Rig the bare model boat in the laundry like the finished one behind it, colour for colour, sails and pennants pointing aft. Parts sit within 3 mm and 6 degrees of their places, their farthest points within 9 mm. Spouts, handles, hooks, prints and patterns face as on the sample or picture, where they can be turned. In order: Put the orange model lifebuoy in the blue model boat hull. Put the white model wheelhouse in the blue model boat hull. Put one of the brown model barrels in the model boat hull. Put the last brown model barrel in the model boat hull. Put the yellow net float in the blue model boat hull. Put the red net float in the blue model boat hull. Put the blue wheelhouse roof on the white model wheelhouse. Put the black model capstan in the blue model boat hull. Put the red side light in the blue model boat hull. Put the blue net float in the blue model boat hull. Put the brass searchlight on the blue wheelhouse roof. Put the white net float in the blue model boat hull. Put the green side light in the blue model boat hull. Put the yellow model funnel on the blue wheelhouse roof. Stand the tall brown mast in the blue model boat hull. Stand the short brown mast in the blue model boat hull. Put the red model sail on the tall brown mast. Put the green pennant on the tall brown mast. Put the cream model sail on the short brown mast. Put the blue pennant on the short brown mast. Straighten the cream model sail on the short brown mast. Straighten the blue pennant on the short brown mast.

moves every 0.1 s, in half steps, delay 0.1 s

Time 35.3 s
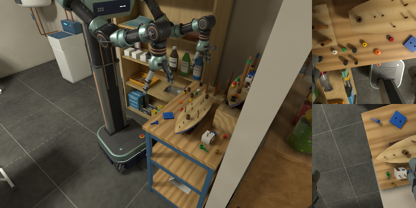C538 R497608420500600500577500564126t500425646i512574647m488574647e439569471 L563621502500600500423500436126t500575645i512426647m488426647e513588559

R496498501 L496498501
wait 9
B502499496
B508496485
B516492469
L497498492 B524487454
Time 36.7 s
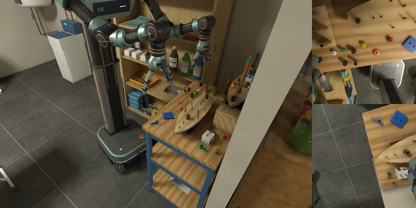C538 R496607419500600500578501563126t500425646i512574647m488574647e438569470 L562621500500600500422500437126t500575645i512426647m488426647e513588556

B531483442
B536480433
B537479429
B538479426
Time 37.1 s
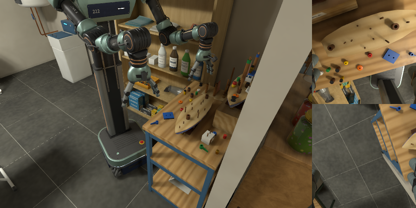C538 R476608393499600500587500549126t500425646i512574647m488574647e426569453 L555621462500600500413500451126t500575645i512426647m488426647e515588526

B536480429
B533481434
B529483442
B524487453
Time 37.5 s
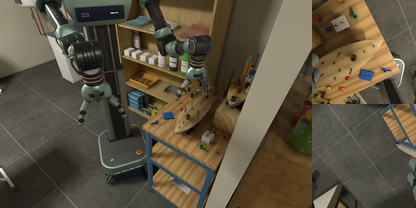C538 R447608369500600500595500532126t500425646i512574647m488574647e408569436 L538621422500600500405500468126t500575645i512426647m488426647e510588490

B517491468
B509495482
hold
hold
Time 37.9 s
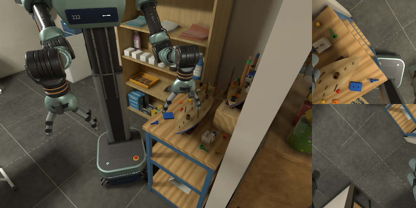C538 R425608356500600501598500520126t500425646i512574647m488574647e397569429 L521621397500600501402500480126t500575645i512426647m488426647e504588472

hold
hold
hold
hold
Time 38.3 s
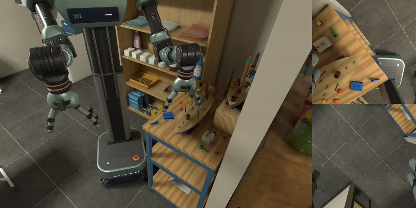C538 R426607358500600500598500520126t500425646i512574647m488574647e398569429 L522621399500600500402500480126t500575645i512426647m488426647e505588472

hold
hold
hold
hold
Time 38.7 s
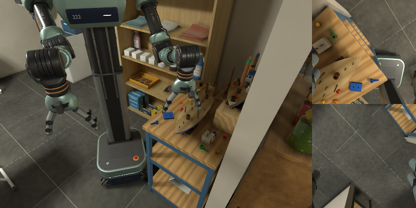C538 R425608356500600500598500520126t500425646i512574647m488574647e398569429 L522621398500600500402500480126t500575645i512426647m488426647e504588472

L501508520t500495500i500505500m500505500
L504522537t500488500i500512500m500512500
L507536561t500488500i500512500m500512500
L510544577t500490500i500511500m500511500
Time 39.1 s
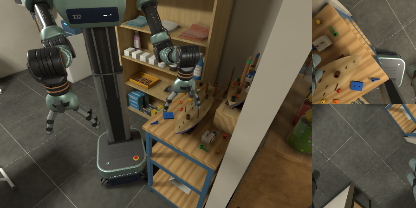C538 R426608357500600500598500520126t500425646i512574647m488574647e398569429 L523624402500600500402500480121t500570646i512432647m488432647e506590476

L512554593t500493500i500511500m500511500
L515558598t500495500i500511500m500511500
L515560598t500495500i500511500m500511500
L515560598t500494499i500511498m500511498
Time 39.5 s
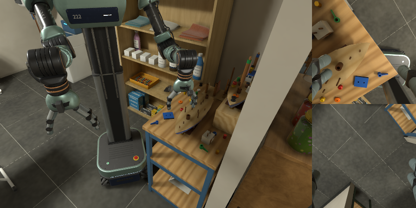C538 R426608357500600500598500520126t500425646i512574647m488574647e398569429 L525634419500600500402500480095t500559646i512446647m488446647e512593496

L514558597t500492500i500511494m500511494
L514558597t500492500i500512489m500512489
L513558599t500491499i500512486m500512486
L514560600t500491495i500504493m500504493
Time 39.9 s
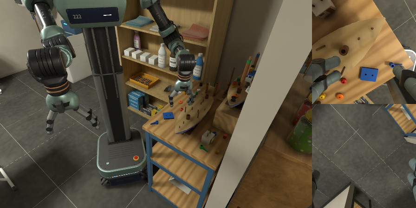C538 R426608357500600500598500520126t500425646i512574647m488574647e398569429 L529648440500600500402500480073t500551646i512461641m488461641e520588519

L514560600t500491492i500503494m500503494
L514558597t500491489
L515558598t500495492
L515558598t500497494
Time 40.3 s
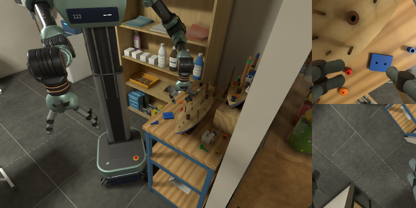C538 R426608357500600500598500520126t500425646i512574647m488574647e397569429 L532659457500600500402500480056t500540640i512467632m488467632e526578536

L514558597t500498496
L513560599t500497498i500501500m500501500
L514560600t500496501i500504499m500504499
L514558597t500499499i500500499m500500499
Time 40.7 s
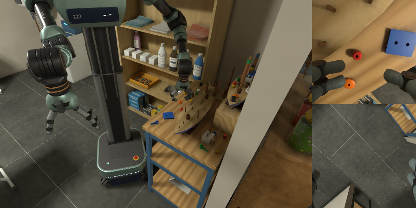C538 R426608357500600500598500520126t500425646i512574647m488574647e397569429 L536673480500600500402500480049t500534631i512468631m488468631e527571546

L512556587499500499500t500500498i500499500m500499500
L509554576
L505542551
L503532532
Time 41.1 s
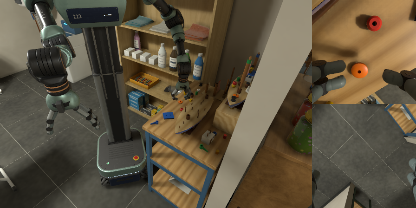C538 R426608357500600500598500520126t500425646i512574647m488574647e397569429 L539686499500600499402500480047t500533630i512468630m488468630e523570552

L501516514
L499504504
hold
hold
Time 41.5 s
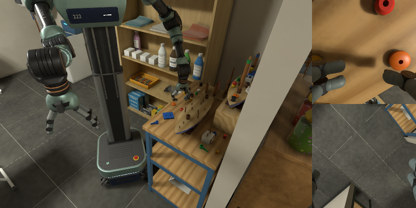C538 R426608357500600500598500520126t500425646i512574647m488574647e397569429 L540691503500600500402500480048t500533630i512468630m488468630e521572552

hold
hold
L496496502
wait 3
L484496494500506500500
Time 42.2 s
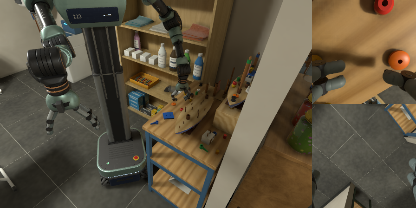C538 R426608357500600500598500520126t500425646i512574647m488574647e397569429 L539690503500600500402500480048t500533630i512468630m488468630e521572552

L468494487500512500500
L451494479500516500500
L444494478500520500500
L451498479500518500500
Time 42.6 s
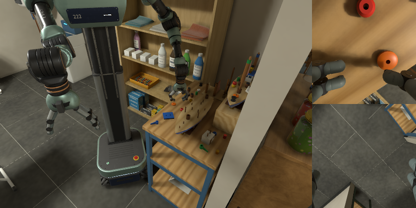C538 R426608357500600500598500520126t500425646i512574647m488574647e397569429 L534690501500600500401500487048t500533630i512468631m488468631e518573553

L465504487500512500500
L481504494500506500500
hold
hold
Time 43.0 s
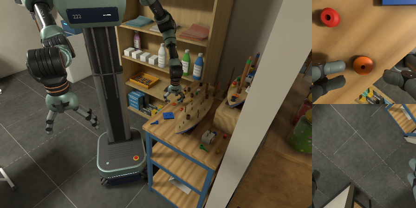C538 R425608357500600500598500520126t500425646i512574647m488574647e397569429 L526690497500600500400500496048t500533630i512468631m488468631e512577553

hold
L499506501
L497514503
L497518503
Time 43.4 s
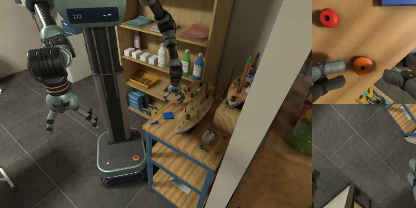C538 R426608357500600500598500520126t500425646i512574647m488574647e397569429 L526691497500600500400500497048t500533630i512468631m488468631e512577553

L499518501
L499516501
L499514501
L499508501
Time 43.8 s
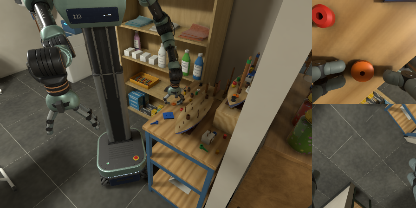C538 R426608357500600500598500520126t500425646i512574647m488574647e397569429 L526695497500600500400500497048t500533630i512468631m488468631e509580551

hold
hold
Lt500496500i500504500m500504500
Li500505500m500505500
Lt500496500
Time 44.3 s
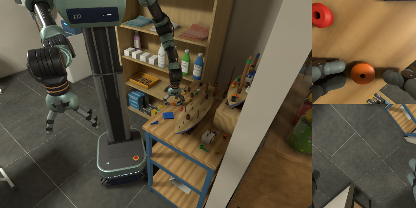C538 R425608357500600500598500520126t500425646i512574647m488574647e397569429 L526696497500600500400500497047t500533630i512469630m488469630e509581551

Lt500494500i500505500m500505500
Li500505500m500505500
hold
L499500501t500497500i500504500m500504500
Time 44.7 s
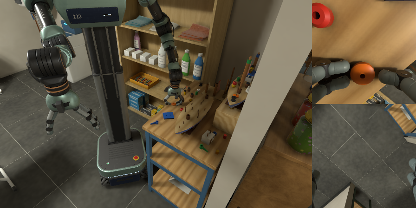C538 R426608357500600500598500520126t500425646i512574647m488574647e397569429 L526696497500600500400500497035t500527629i512475630m488475630e509581551

Li500504500m500504500
Lt500498500i500504500m500504500
Lt500497500i500504500m500504500
Lt500496500i500504500m500504500
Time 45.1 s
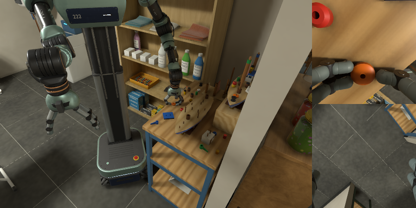C538 R425608357500600500598500520126t500425646i512574647m488574647e397569429 L526696497500600500400500497028t500524629i512479630m488479630e509581550

Lt500501500i500504500m500504500
Lt500500499i500501500m500501500
Lt500497498i500502499m500502499
Lt500493497i500503498m500503498
hold
L497498500t500493498i500505498m500505498
L497488500
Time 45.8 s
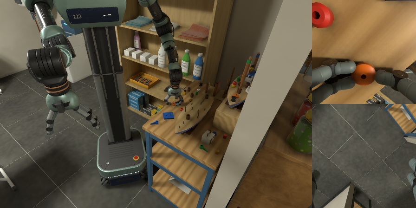C538 R426608357500600500598500520126t500425646i512574647m488574647e397569429 L526696497500600500400500497023t500522628i512482630m488482630e509581550

L497480500
L497474500
L497474494
L495466485
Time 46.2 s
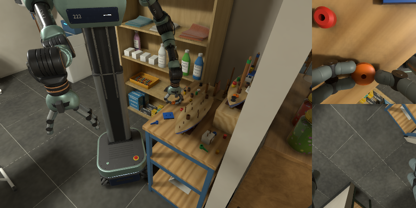C538 R426608357500600500598500520126t500425646i512574647m488574647e397569429 L526693497500600500400500497023t500522629i512482630m488482630e510579552

L492458473
L485448451
L479446429
L476448408
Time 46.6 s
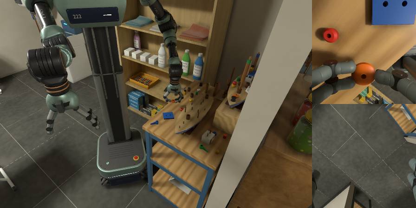C538 R426608357500600500598500520126t500425646i512574647m488574647e397569429 L524684489500600500400500497023t500522629i512482630m488482630e513577552

L476454399
L484458396
L496458395
L508456393
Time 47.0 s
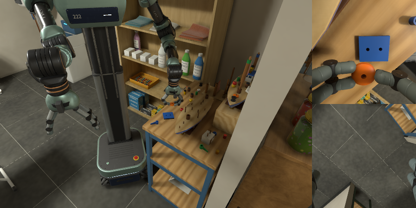C538 R425608357500600500598500520126t500425646i512574647m488574647e397569429 L521674468500600500400500496023t500522629i512482630m488482630e511585543

L520458399
L534458398
L540464403
L542480410
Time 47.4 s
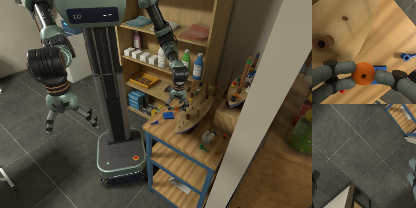C538 R426608357500600500598500520126t500425646i512574647m488574647e398569429 L526666446500600500400500497023t500522629i512482630m488482630e511592525

L535500423
L522518452
L510526477
L503518494
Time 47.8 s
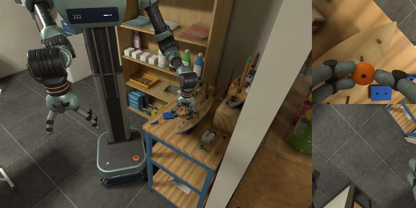C538 R426608357500600500598500520126t500425646i512574647m488574647e398569429 L533667432499600500400499497023t500522629i512482630m488482630e512594508

L499504501
L497498503
hold
hold
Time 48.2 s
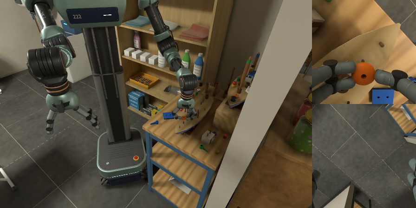C538 R426608357500600500598500520126t500425646i512574647m488574647e398569429 L533669432500600500400500497023t500522629i512482630m488482630e511594506

L499506499
L500512500500500503500
L500514500
L501514501500500503500
L499518501
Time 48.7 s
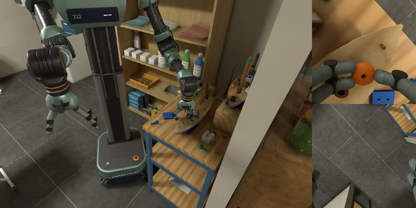C538 R426608357500600500598500520126t500425646i512574647m488574647e398569429 L533671431499600500400499497023t500522629i512482630m488482630e511594505

L499520501
L499522501
L499520501
L497512500
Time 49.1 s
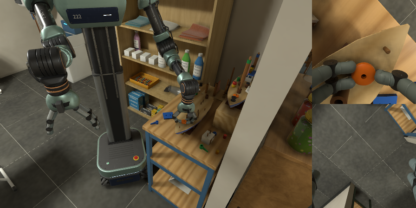C538 R426608357500600500598500520126t500425646i512574647m488574647e398569429 L533676431498600500400498497023t500522629i512482630m488482630e509595503

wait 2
Lt500495498i500503499m500504499
L499498501t500498500i500501500m500501500
Lt500501500i500499500m500499500
Lt500502500i500498500m500498500
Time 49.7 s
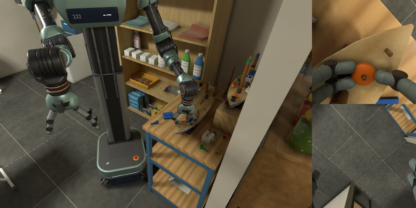C538 R425608357500600500598500520126t500425646i512574647m488574647e398569429 L533678431498600500400498497024t500523629i512482630m488481630e509595503

Lt500503500i500497500m500497500
Lt500504500i500495500m500495500
Lt500505500i500492501m500493501
L497496503t500505500i500492501m500492501
L497486503t500502500i500493501m500493501
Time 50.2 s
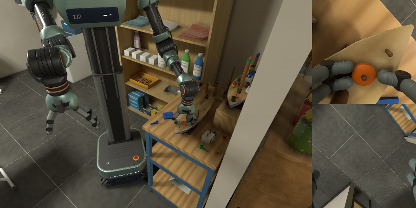C538 R425608357500600500598500520126t500425646i512574647m488574647e398569429 L534678431498600500400498497032t500527629i512477630m488477630e509595503

L497474503
L499462501t500499500i500500501m500500501
L497456500i500502500m500502500
L499460501
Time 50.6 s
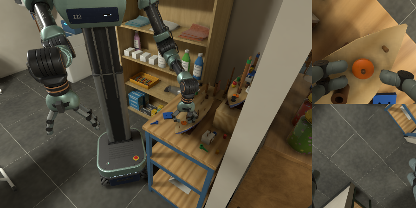C538 R426608357500600500598500520126t500425646i512574647m488574647e398569429 L533673431498600500400498497041t500529629i512471631m488471631e510595505

L497470503
L497484503
hold
hold
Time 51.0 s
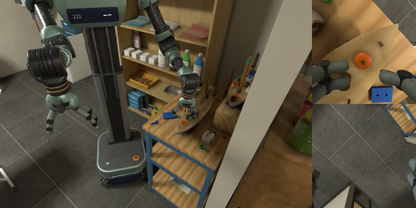C538 R426608357500600500598500520126t500425646i512574647m488574647e398569429 L533667431498600500400498497038t500528629i512473630m488473631e512594506

hold
L497480500
L497464500500500497500
L499458501498500496500
L497464503498500496500
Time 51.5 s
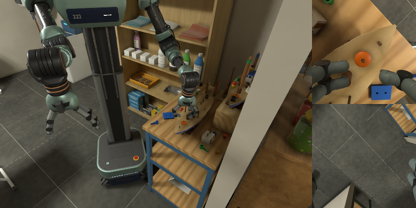C538 R426608357500600500598500520126t500425646i512574647m488574647e398569429 L533664431498600500400498497038t500528629i512473630m488473631e513593507

L497478503
L497492503500500497500
hold
hold
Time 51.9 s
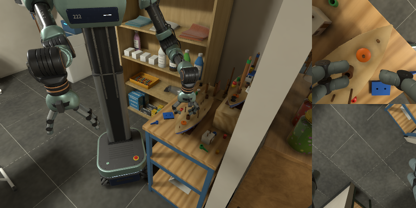C538 R426608357500600500598500520126t500425646i512574647m488574647e398569429 L533659431501600499400501497038t500528629i512473630m488473631e514593509

Lt500500501
Lt500505506i500495506m500495506
Lt500518515i500480515m500480515
Lt500535516i500464516m500464516
Lt500536510i500460509m500460509
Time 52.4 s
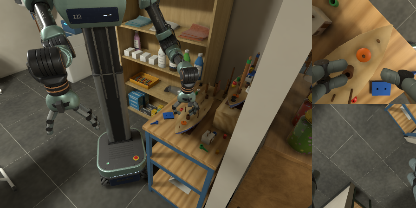C538 R426608357500600500598500520126t500425646i512574647m488574647e398569429 L533659431501600499400501497051t500534636i512467637m488466637e514593509

Lt500525503i500473502m500473502
Lt500516499i500487499m500487499
hold
Lt500504499
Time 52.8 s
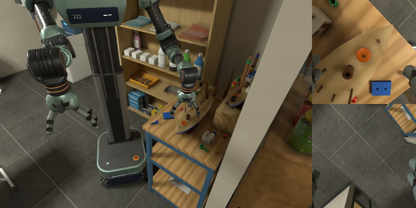C538 R426608357500600500598500520126t500425646i512574647m488574647e398569429 L533659431501600499400501497126t500574646i512427646m488426646e514593509

B501499500
B507494501
B516487502
L496498496 B522482502
B520484502
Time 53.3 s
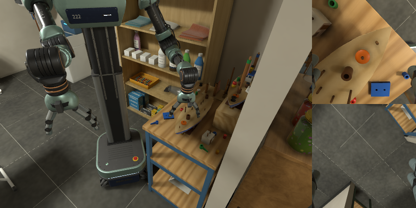C538 R425607355499600500598501521126t500425646i512574647m488574647e396569426 L532659429501600499400501496126t500575646i512426646m488426646e512593506

hold
hold
L506496520499500501500
hold
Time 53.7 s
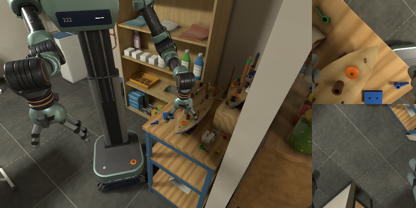C538 R420609345500600501598500521126t500425646i512574647m488574647e393569420 L528659420501600500400501496126t500575646i512426646m488426646e509593500

hold
hold
hold
hold
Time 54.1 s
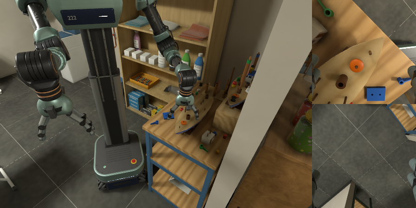C538 R423607349499600500598501521126t500425646i512574647m488574647e394569420 L530659424500600499400500496126t500575646i512426646m488426646e509593500

hold
hold
R500494508 L509500505499494499500t500498500i500502500m500502500
L518502498497488497500t500490500i500511500m500510500
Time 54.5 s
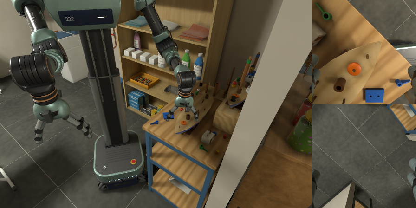C538 R422608348500600500598500521126t500425646i512574647m488574647e393569420 L529659423501600500400501496126t500575646i512426646m488426646e509593500

L529506492496482496500t500488500i500512500m500512500
L538508492496476496500t500489500i500511500m500511500
L546510494494470495500t500492500i500511500m500511500
L554510495493466493500t500494500i500512500m500511500
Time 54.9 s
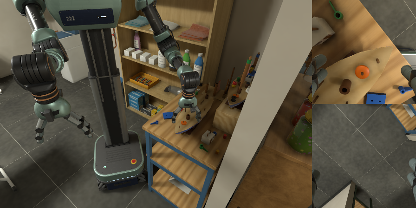C538 R422608348500600500598500521126t500425646i512574647m488574647e393569420 L534661422503600498401502486110t500564646i512437647m488437647e512592499

L554512495491466495500t500495500i500511500m500511500
L554512495491466495500t500494500i500511500m500511500
L555510494490466493500t500493500i500505500m500504500
L554510492488466495500t500492499i500505500m500505500
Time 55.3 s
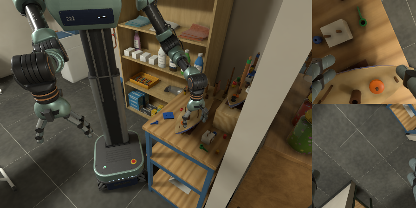C538 R422608348500600500598500521126t500425646i512574647m488574647e393569420 L547664420508600494408505460088t500556646i512451647m488451647e515589497

L554512492490466496500t500492499i500502500
L555514494490466496500t500501500i500503500
L546514494490472496500t500498501i500506500m500506500
L538516497493476496500t500497500i500501500m500501500
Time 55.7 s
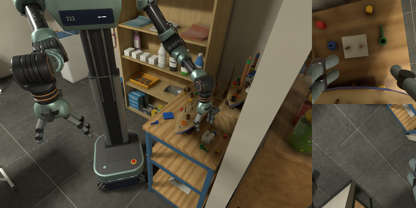C538 R422608348500600500598500521126t500425646i512574647m488574647e393569420 L559667418513599489422503438076t500548645i512456647m488455647e518587494

L525516499494482497500i500502500m500503500
L515516498496488499500i500497500m500498500
L506510500i500498500
L501502501499498499500
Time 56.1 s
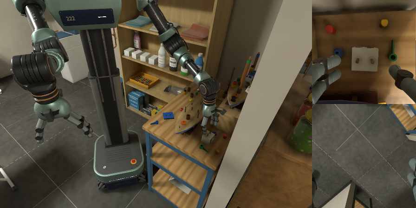C538 R422608348500600500598500521126t500425646i512574647m488574647e393569420 L566671417516598487431501428070t500545646i512458647m488458647e519587490

hold
hold
L497512500
L497528497
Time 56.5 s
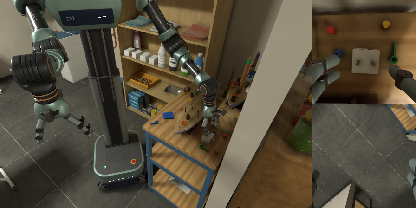C538 R422608348500600500598500521126t500425646i512574647m488574647e393569420 L566672417516598486432501427072t500545645i512457647m488456647e519587490

L496534496501502499500
L497530497
L497528500
L497528503
